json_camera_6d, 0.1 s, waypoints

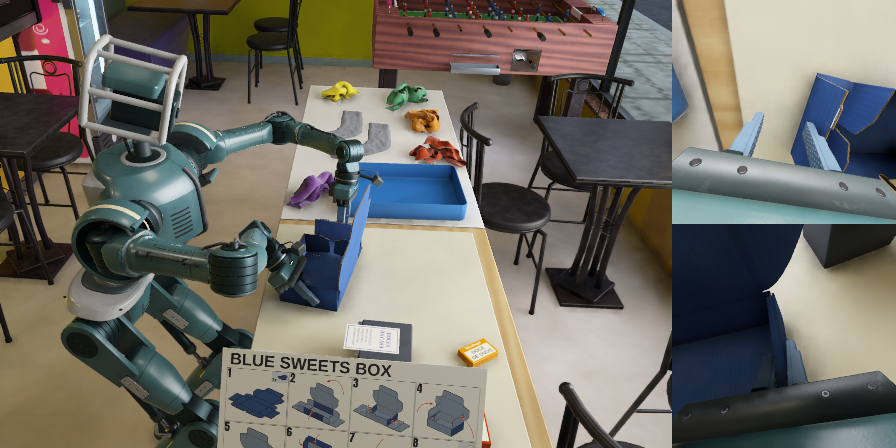R -52 178 1438, 65 72 25, -26 52 -82, 9. L 20 -3 1691, -8 93 35, -24 33 -91, 53. Base. Camera 964, 3 -84 -54
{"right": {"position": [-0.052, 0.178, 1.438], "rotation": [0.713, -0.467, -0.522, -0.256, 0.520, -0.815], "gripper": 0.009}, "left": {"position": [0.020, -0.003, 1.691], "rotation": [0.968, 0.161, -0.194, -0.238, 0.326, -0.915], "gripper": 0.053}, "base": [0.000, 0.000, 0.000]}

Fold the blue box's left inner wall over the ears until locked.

{"right": {"position": [-0.050, 0.191, 1.442], "rotation": [0.700, -0.477, -0.532, -0.257, 0.526, -0.810], "gripper": 0.000}, "left": {"position": [0.020, 0.000, 1.690], "rotation": [0.967, 0.166, -0.192, -0.238, 0.324, -0.916], "gripper": 0.053}, "base": [0.000, 0.000, 0.001]}
